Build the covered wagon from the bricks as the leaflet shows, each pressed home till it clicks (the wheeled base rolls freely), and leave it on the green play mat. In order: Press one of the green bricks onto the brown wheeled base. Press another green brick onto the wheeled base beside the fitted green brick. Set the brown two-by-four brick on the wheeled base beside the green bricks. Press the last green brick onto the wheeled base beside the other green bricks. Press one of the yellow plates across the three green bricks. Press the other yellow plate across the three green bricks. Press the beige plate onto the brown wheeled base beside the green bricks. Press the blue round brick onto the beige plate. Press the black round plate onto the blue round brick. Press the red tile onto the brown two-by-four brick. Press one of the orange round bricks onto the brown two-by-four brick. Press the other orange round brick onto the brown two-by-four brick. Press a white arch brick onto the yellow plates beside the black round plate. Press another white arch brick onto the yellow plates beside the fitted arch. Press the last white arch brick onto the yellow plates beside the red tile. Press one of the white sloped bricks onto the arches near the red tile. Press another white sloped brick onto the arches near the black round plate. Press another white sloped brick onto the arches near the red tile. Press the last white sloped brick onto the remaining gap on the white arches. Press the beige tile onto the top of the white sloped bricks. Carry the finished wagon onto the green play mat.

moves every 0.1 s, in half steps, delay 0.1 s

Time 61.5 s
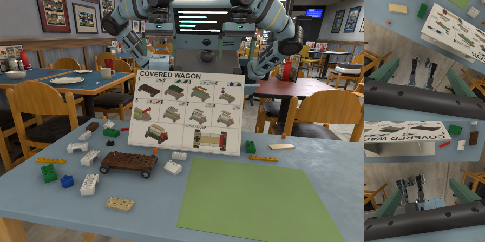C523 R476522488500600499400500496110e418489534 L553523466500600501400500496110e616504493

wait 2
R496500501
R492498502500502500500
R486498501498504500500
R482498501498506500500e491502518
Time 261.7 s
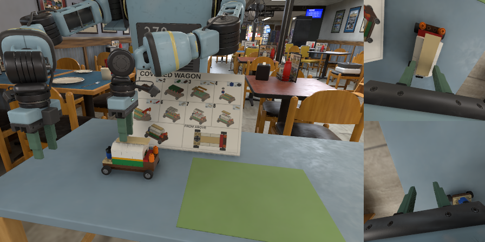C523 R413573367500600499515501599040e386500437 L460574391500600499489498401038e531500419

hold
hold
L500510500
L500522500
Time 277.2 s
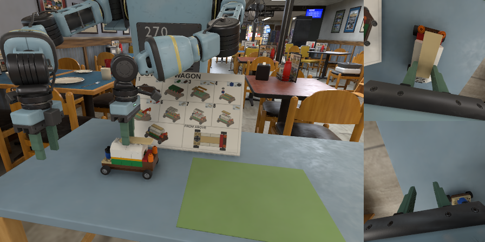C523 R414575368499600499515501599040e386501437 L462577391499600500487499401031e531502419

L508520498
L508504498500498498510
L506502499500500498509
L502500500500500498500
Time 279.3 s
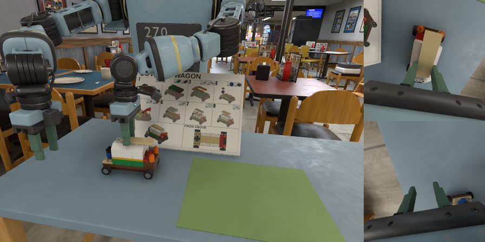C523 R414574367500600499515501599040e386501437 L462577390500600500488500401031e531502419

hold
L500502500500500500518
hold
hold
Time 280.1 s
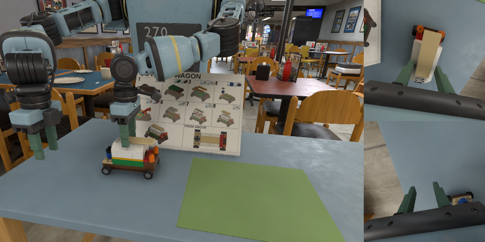C523 R413574367500600499515501599040e386500437 L463577391500600500488500401049e532502419

L532492496
L532496496
L522500500
hold
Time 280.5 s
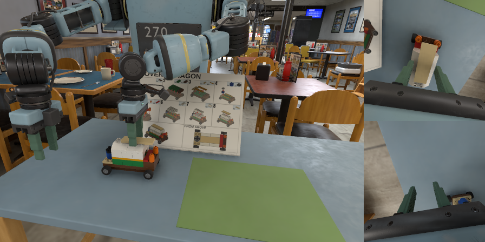C523 R414574367500600499515501599040e386500437 L469576390500600499488499401049e538501417

hold
L500502500500500500471
hold
hold
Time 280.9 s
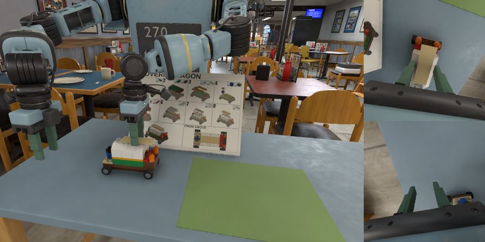C523 R413574367500600499515501599040e386500437 L469576390500600499488499401031e539501417

hold
L500500500500500500490
L500498500500500500490
L500494500
L492492502
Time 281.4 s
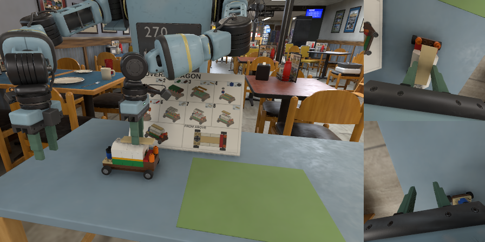C523 R414574367500600499515501599040e386501437 L469576390500600499488499401031e539501417

L480492504
L473496507
L471502508
L479504506
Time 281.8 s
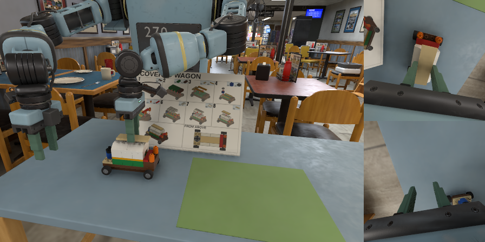C523 R414574367500600499515501599040e386501437 L464575391500600499488499401031e534500418

hold
hold
hold
hold
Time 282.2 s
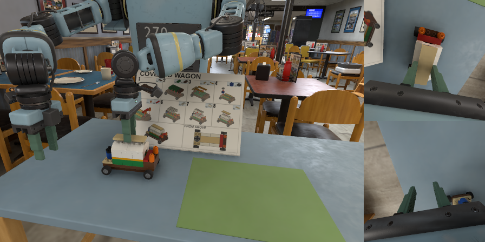C523 R414574367500600499515501599040e386501437 L463575391500600499488499401031e533501418

L498502500500502500500
L498504500
L498506500
L500506500
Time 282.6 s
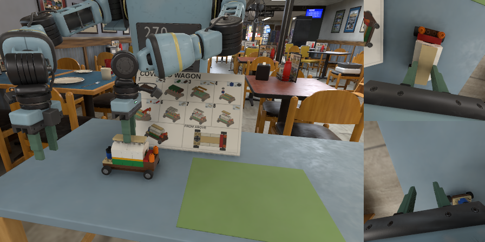C523 R414574367500600499515501599040e386501437 L463576391500600499487499401031e533501419

L500506498
hold
L500502498
L500502498
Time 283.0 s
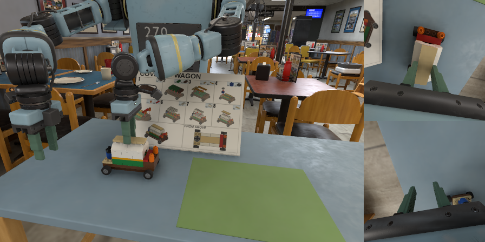C523 R414574367500600499515501599040e386501437 L463576391500600499487499401031e532501419

hold
L500502500
L500506500
L500508500
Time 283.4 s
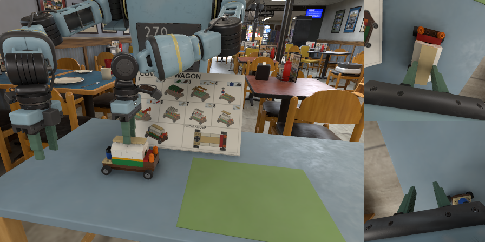C523 R414574367500600499515501599040e386501437 L463576391500600499487499401031e532501419

L500512500
L502516500
L502516500
hold
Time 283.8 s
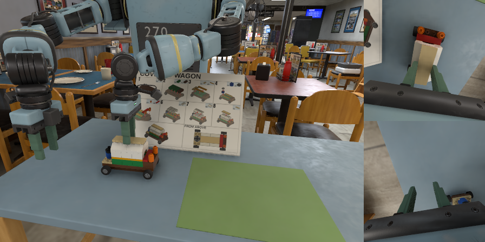C523 R414574368500600499515501599040e386501437 L462576391500600499487499401031e532501419

hold
hold
hold
L502508500
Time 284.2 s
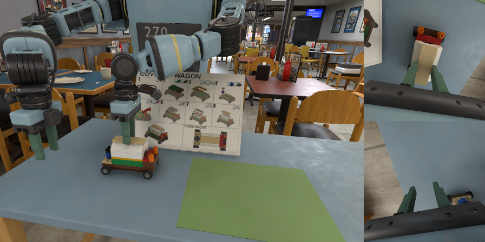C523 R414574368500600499515501599040e386501437 L462576391500600499487499401031e532501419

L502502500500500500512
hold
hold
hold
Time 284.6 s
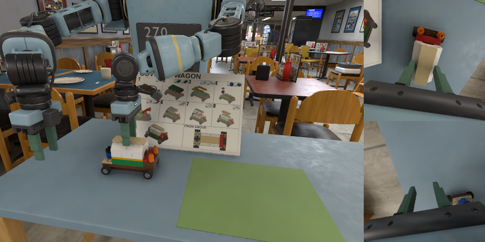C523 R414574367500600499515501599040e386501437 L463577391500600499487499401043e532502419

L498496502
L500488500
L500480500
L500480500
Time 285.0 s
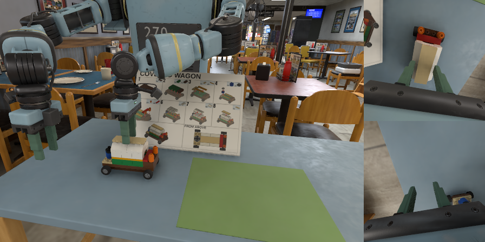C523 R413574367500600499515501599040e386500437 L463575391500600499487499401043e533501419

L500488500
hold
hold
L500500500500500500470
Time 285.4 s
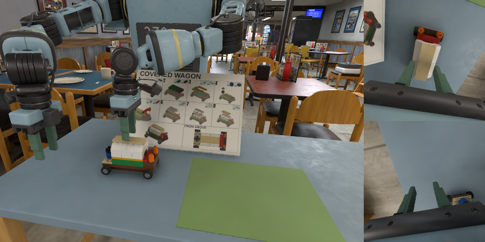C523 R414574367500600499515501599040e386500437 L463573391500600499487499401043e533499418

hold
hold
hold
L500502500
